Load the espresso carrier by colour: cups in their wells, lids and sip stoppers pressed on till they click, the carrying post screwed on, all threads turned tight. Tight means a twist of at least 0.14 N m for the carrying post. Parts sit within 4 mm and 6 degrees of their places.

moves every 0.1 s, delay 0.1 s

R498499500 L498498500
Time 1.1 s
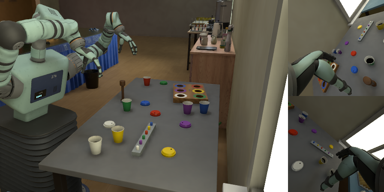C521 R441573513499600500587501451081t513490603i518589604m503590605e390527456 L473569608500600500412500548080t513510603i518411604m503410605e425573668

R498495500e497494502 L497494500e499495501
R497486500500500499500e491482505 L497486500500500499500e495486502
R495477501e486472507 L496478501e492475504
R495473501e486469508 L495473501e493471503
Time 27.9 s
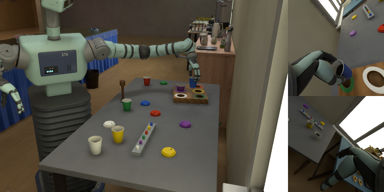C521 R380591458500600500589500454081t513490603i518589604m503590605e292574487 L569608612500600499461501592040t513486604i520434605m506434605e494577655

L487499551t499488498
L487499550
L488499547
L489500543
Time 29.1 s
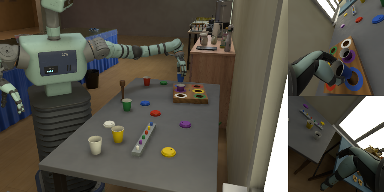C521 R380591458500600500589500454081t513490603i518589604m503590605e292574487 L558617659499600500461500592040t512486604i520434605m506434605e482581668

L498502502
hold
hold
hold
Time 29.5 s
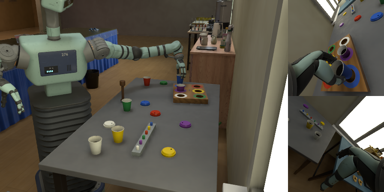C521 R380591458500600500589500454081t513490603i518589604m503590605e292574487 L558619661499600500461500592040t513486604i520434605m506434605e482582668

L500503500
L500508500
L500512500
L499514500
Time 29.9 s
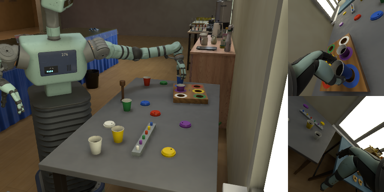C521 R380591458500600500589500454081t513490603i518589604m503590605e292574487 L558622661499600500461500592040t513486604i520434605m506434605e482584667

L499513500
L499510500
L499507500
L499504501
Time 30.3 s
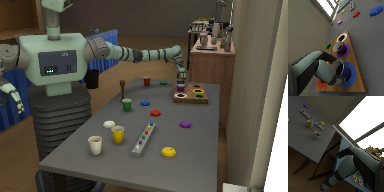C521 R380591458500600500589500454081t513490603i518589604m503590605e292574487 L558628660499600500461500592040t513486604i520434605m506434605e482586666

hold
hold
Lt500491499i500504500m500505499
L499498500t500497500i500501500m500502500
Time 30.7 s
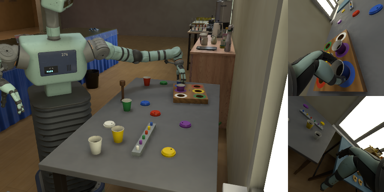C521 R379591458500600500589500454081t513490603i518589604m503590605e292574487 L558629661499600500461500592040t513486604i520434605m506434605e482587665

L499497500t500501500i500499500m500499500
Lt500501500i500499500m500499500
Lt500501500i500498500m500498500
L498496500t500502500i500498500m500498500
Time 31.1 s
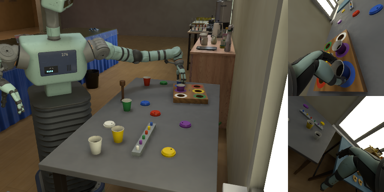C521 R380591458500600500589500454081t513490603i518589604m503590605e292574487 L558629660499600500461500592043t513488604i520432605m506433605e482587666

L498491500t500506500i500494500m500494500
L499485501t500512500i500490500m500490500
L499479501t500514500i500487500m500487500
L497477501
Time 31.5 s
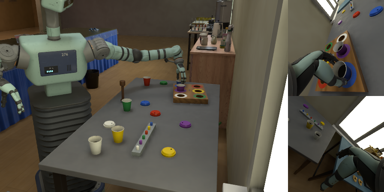C521 R380591458500600500589500454081t513490603i518589604m503590605e292574487 L558626660499600500461500592056t512495605i520426606m506426606e482586666

L492484503
L485492507
L473497514
L462498518
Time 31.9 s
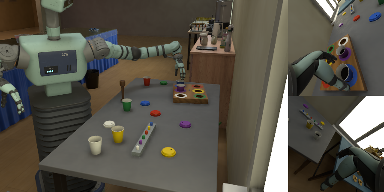C521 R380591458500600500589500454081t513490603i518589604m503590605e292574487 L555620662499600500461500592075t512505605i521416605m506417606e479583670

L456498521
L453498523
L453499523
L453499523
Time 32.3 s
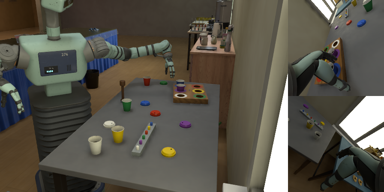C521 R379591458500600500589500454081t513490603i518589604m503590605e292574487 L537619671500600500461500592076t512505605i521416605m506417606e461586680

L453499523
L453499523
L456499521
L461500519
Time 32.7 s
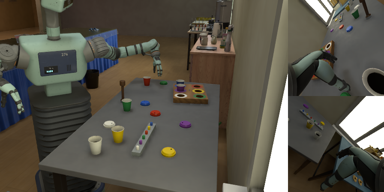C521 R379591458500600500589500454081t513490603i518589604m503590605e293574487 L517619681500600500461500592076t512505605i521416605m506417606e442586686

L469505515
L478509511500500500500e483508498
L487509507e492509497
L494508504
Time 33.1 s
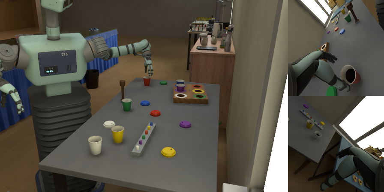C521 R379591458500600500589500454081t513490603i518589604m503590605e293574487 L503621687500600500461500592076t512505605i520416605m506417606e430588686

hold
hold
hold
hold
hold
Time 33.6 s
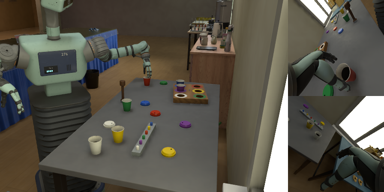C521 R379591458500600500589500454081t513490603i518589604m503590605e293574487 L502624688500600500461500592076t512505605i520416605m506417606e429589686

L500499500
hold
hold
L500499501
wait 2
L499505501t500495500i499505500m500505500
L499511502t500489500i499511500m500511500
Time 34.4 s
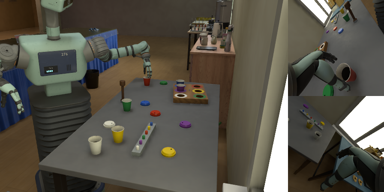C521 R379591458500600500589500454081t513490603i518589604m503590605e293574487 L502625688500600500461500592073t513504605i520418606m506418606e429590685

L500513502t500489500i500511500m500511500
L500513501t500490500i500511500m500512500
L499510501t500493500i500506500m500504500
L499506501t500496500i500501500m500502500
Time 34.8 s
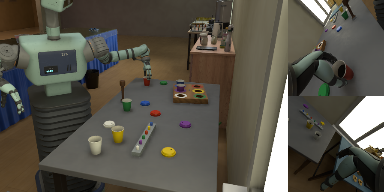C521 R379591458500600500589500454081t513490603i518589604m503590605e293574487 L502631689500600500461500592049t513492605i520430606m506431606e430593684

Lt501492500i500503500m500504499
L499500500t501487498i500506499m499507498
hold
Lt500487498i499508499m500508499
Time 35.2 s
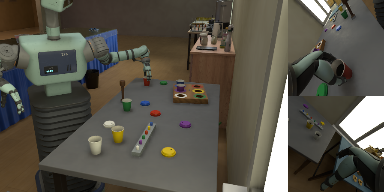C521 R379591458500600500589500454081t513490603i518589604m503590605e293574487 L502632689500600500461500592043t513488605i520432605m505433605e430594684

Lt500487498i499508499m500508499
hold
L500498501t501487498
L500494501
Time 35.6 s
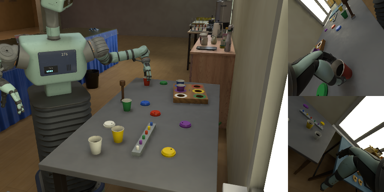C521 R379591458500600500589500454081t513490603i518589604m503590605e293574487 L502632689500600500461500592041t513487604i520434605m505434605e430594684

L499488501
L499478500
L501469500e500484506
L505463498499499500500e505487505
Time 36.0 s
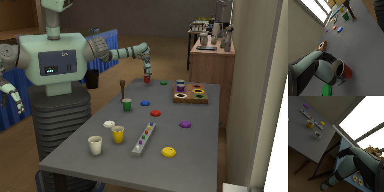C521 R379591458500600500589500454081t513490603i518589604m503590605e293574487 L502625689500600501461500592040t513487604i520434605m505435605e429591685

L509461497499497500500e509488504
L514467495500495500500e512493502
L519476494500494500500e516495501
L524486492500493500500e519500499
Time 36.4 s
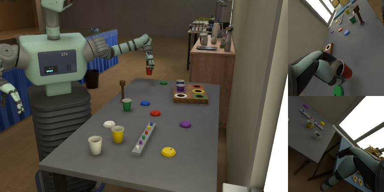C521 R379591458500600500589500454081t513490603i518589604m503590605e293574487 L509609686500600500455500589040t513487604i520434605m505435605e435585687

L528493490500491500500e521502498
L533497488500490499500
L538499487500488499500t500488499
L543499485500486499500
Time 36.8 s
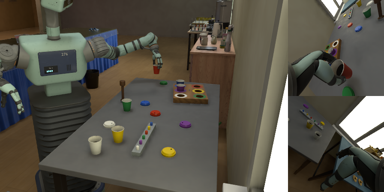C521 R379591458500600500589500454081t513490603i518589604m503590605e293574487 L521608682500600500444500583040t513487604i520434605m505435605e443586686

L547499483500486499500
L549499483500485499500
L550498482500484499500
L550498482500484499500e538499483
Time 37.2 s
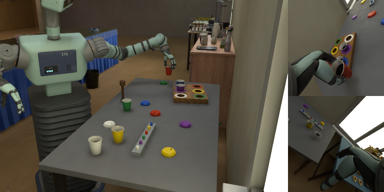C521 R380591458500600500589500454081t513490603i518589604m503590605e293574487 L543608674499600500427500568039t513487605i520434605m505435605e457586682

L550498482501484499500
L547499483501485499500t499489498
L544499484501486499500
L539499486501488499500
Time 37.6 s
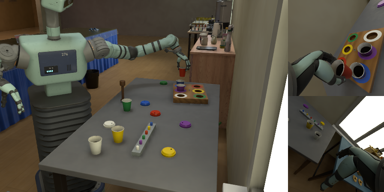C521 R380591458500600500589500454081t513490603i518589604m503590605e293574487 L564608666499600500413499550040t512487605i520434605m505435605e474583674

L535501487500489499500t501489498i500505500
L530507489500490499500t501488498
L525513492501492499500i500506500
L519518494501494499500
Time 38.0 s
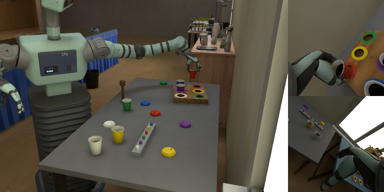C521 R380591458500600500589500454081t513490603i518589604m503590605e292574487 L580611660499600500406499535039t511487604i520434605m505435605e487579664

L514519495501495499500
L509514497501496499500
L505507498500498499500t501489499i499505499
L502502499t501490499m500505499
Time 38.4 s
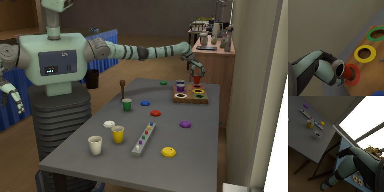C521 R380591458500600500589500454081t513490603i518589604m503590605e292574487 L586619658500600500404500529039t511487604i520434606m505435605e492580657

hold
hold
hold
Lt502488498m500506499
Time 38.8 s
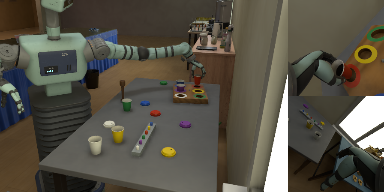C521 R380591458500600500589500454081t513490603i518589604m503590605e292574487 L586619658500600500404500529040t512487604i519434605m505435605e493581656

L498498501
hold
L498498500
L498498500
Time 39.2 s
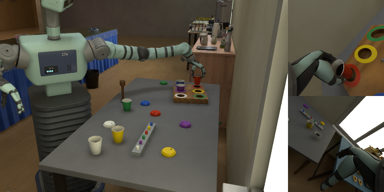C521 R380591458500600500589500454081t513490603i518589604m503590605e292574487 L586619658500600500404500529040t513487604i519434605m506435605e493581656

hold
hold
L499503500
L499508500
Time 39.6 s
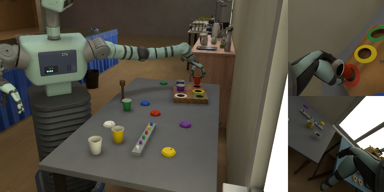C521 R380591458500600500589500454081t513490603i518589604m503590605e292574487 L586620658500600500404500529039t513487604i519434605m506435605e493581656

L500512500
L500513500
L499512500
L498510500
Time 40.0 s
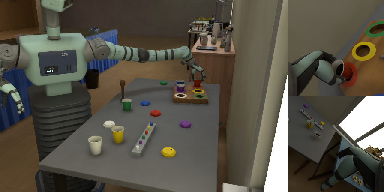C521 R380591458500600500589500454081t513490603i518589604m503590605e292574487 L586626658500600500404500529039t513486604i519434605m506435605e493583655

L498507500
L499504500
hold
Lt500489498
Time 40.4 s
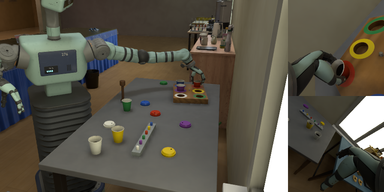C521 R380591458500600500589500454081t513490603i518589604m503590605e292574487 L586630658500600500404500529039t513487604i519434605m506435605e493585654

hold
hold
Lt500488498i500506499
Lt500491499i500505500m500505499
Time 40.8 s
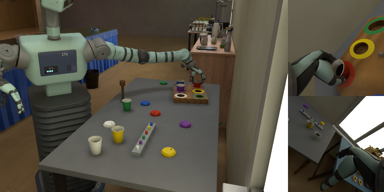C521 R380591458500600500589500454081t513490603i518589604m503590605e292574487 L586629658500600500404500529039t512487604i519434605m506435605e493585654

Lt500497500i500501500m500502500
L498497501t500501500i500499500m500499500
Lt500501500i500498500
Lt500501500i500498500m500498500
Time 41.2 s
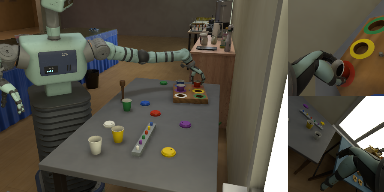C521 R380591458500600500589500454081t513490603i518589604m503590605e292574487 L586629658500600500404500529043t512489604i520433605m506434605e493585654

L499497500t500502500i500498500m500498500
L499496500t501505500i500495500m500494500
L499490500t501511500i500490500m500489500
L499483501t501514500i500487500m500486500
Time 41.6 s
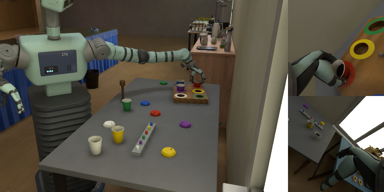C521 R380591458500600500589500454081t513490603i518589604m503590605e292574487 L586629658500600500404500529051t512492604i520429605m506429605e493585654

L498479501t500511500i500490500
L496478499500501500500
L491485494500505500500
L484493488500510500500
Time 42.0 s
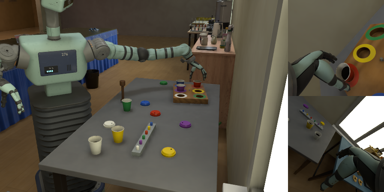C521 R380591458500600500589500454081t513490603i518589604m503590605e292574487 L586620657500600500405500531075t512505604i520417605m506417605e492582656

L472498481500517500500
L462498475500523500500
L457498471499527500500
L455498469499528501500
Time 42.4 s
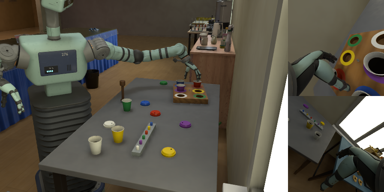C521 R380591458500600500589500454081t513490603i518589604m503590605e292574487 L573620648501600501417500556076t512505604i520417605m506417605e484587664

L454499468499529501500
L454499467499529501500
L455499468499529501500
L455499468499529501500
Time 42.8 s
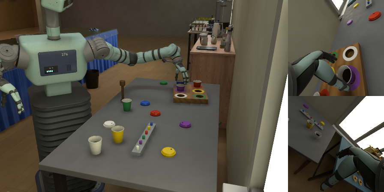C521 R380591458500600500589500454081t513490603i518589604m503590605e292574487 L553620634501600501448500585076t512505604i520417605m506417605e475592670

L455499468499529501500
L454499468499530502500e495503502
L454498467499529502500
L455498467499529501500
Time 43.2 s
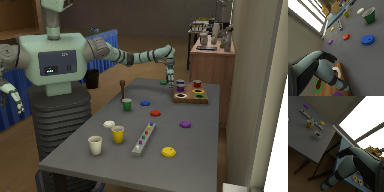C521 R379591458500600500589500454081t513490603i518589604m503590605e292574487 L533620619501600501489499599076t512505604i520417605m506417605e470594672

L455499468499529501500
L455499468499529501500
L455499468499529501500e509499494
L455499468500529501500e513500491
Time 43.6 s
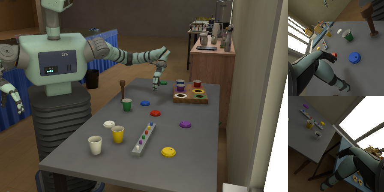C521 R379591458500600500589500454081t513490603i518589604m503590605e292574487 L514620605501600500532499595076t512505604i520417605m506417605e470593673

L455498468500529501500e517498489
L455498468499529501500e521497485
L455498468499529501500e524498481
L456499468499528501500
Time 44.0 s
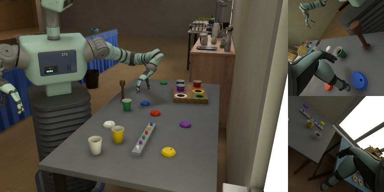C521 R379591458500600500589500454081t513490603i518589604m503590605e292574487 L494620591501600501570499572076t512505604i520417605m506417605e477592668

L459498471499526501500
L464499475499523501500
L472502480499518501500
L481505486500513501500e514505479
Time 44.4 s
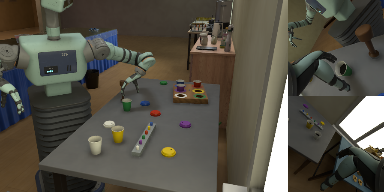C521 R379591458500600500589500454081t513490603i518589604m503590605e292574487 L478620579501600500591499542076t512505604i520417605m506417605e488590657

L489507492500507500500
L495508497499503500500
hold
L499500501
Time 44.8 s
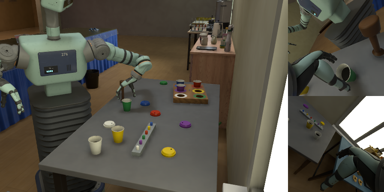C521 R379591458500600500589500454081t513490603i518589604m503590605e292573487 L473624576500600500595500532076t512505604i520417605m506417605e492593651

hold
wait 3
L500499501
L501499501
hold
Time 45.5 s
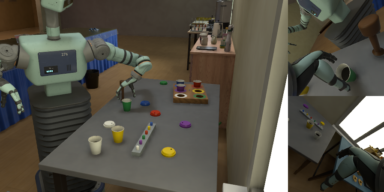C521 R379591458500600500589500454081t513490603i518589604m503590605e292573487 L474624576500600500595500532076t512505604i520417605m506417605e491593652

hold
hold
L500504500t500494500i500505500m500505500
L500510499t500489500i500511500m500511500
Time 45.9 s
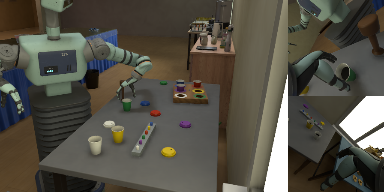C521 R379591458500600500589500454081t513490603i518589604m503590605e292573487 L474624576500600500595500532075t512505604i520417605m506417605e491593652

L500513499t500488500i500511500m500512500
L500513499t500489500i500511500m500512500
L500509500t500497500i500502500m500504500
L499505501t500496500i500502500m500502500
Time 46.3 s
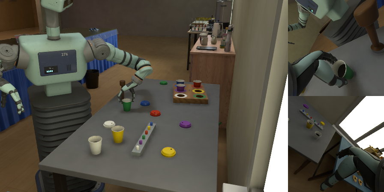C521 R379591458500600500589500454081t513490603i518589604m503590605e292573487 L474630575500600500595500532049t513492605i520430606m506431606e490597651

L499502501t501491499i500503499m500503499
Lt501486498i500507499m500506498
Lm500506499
Lt500487499i499509500m500508499
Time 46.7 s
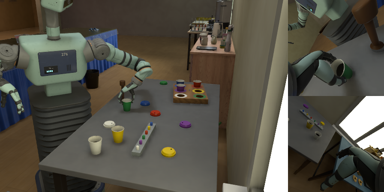C521 R379591458500600500589500454081t513490603i518589604m503590605e292573487 L474632575500600500595500532044t513488604i520431605m506432605e489598651

Lm499509499
Lt500487498
hold
L499494501
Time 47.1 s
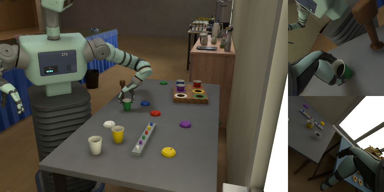C521 R379591458500600500589500454081t513490603i518589604m503590605e292573487 L474632575500600500595500532041t513488605i520434606m505434605e489598651

L500488501
L500479501500499500500
L501472501e509484498
L505472502500497500500e506486502
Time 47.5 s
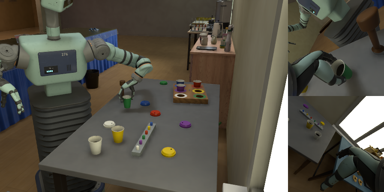C521 R379591458500600500589500454081t513490603i518589604m503590605e292573487 L474625575500600500594500533040t513487604i519434606m505434605e491594651

L509476504500494500500
L514484506500491500500
L518492508500489500500
L524497509500486500500
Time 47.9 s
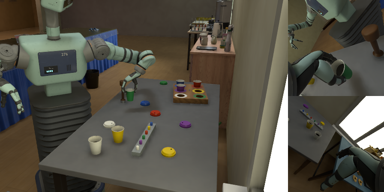C521 R379591458500600500589500454081t513490603i518589604m503590605e292573487 L480617577500600500590500543040t513487604i519434606m505434605e492588654

L528499510500482500500
L533499512500479500500
L538499514500477500500
L543498516501474499500e489506509
